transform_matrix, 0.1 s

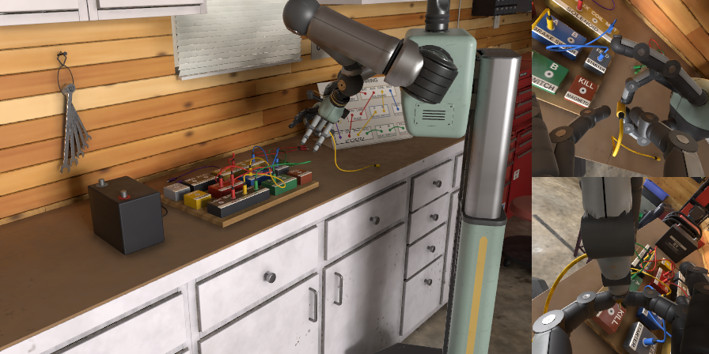R 419 -160 191, 18 88 -44, 85 9 52, 6, tips 0 -14 129, 23 77 145, 0 9 128, -23 78 145. L 404 -148 213, 50 -46 -73, -17 -88 44, 22, tips 0 21 145, 23 -100 132, 0 -19 146, -23 -102 129. Base. Camera 120 1580 658, 25 -91 -33, -97 -25 -2
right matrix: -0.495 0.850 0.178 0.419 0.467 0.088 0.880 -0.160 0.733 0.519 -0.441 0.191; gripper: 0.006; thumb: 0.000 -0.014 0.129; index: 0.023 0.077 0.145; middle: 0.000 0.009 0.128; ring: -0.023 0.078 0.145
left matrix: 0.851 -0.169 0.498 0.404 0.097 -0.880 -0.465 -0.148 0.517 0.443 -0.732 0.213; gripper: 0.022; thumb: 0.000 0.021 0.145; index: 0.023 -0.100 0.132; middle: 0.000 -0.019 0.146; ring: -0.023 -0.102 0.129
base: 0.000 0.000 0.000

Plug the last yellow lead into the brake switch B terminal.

right matrix: -0.495 0.850 0.178 0.419 0.467 0.088 0.880 -0.160 0.733 0.519 -0.440 0.191; gripper: 0.000; thumb: 0.000 -0.007 0.125; middle: 0.000 -0.004 0.119
left matrix: 0.851 -0.169 0.498 0.402 0.097 -0.880 -0.464 -0.148 0.517 0.444 -0.732 0.211; gripper: 0.015; thumb: 0.000 0.020 0.145; index: 0.023 -0.103 0.129; middle: 0.000 -0.017 0.146; ring: -0.023 -0.102 0.128
